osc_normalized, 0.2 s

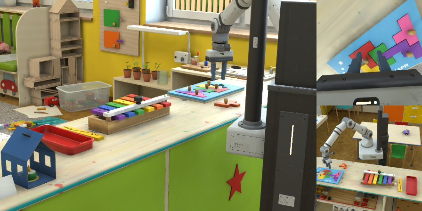R 496 454 81, -1 0 -100, -69 72 0, 36. Base. Camera -1676 -240 562, 88 40 -26, 42 -91 2

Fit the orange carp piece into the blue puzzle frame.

[-0.287, -0.151, 0.007, 0.006, -0.002, -0.092, 0.34, 0.000, 0.000, 0.000]
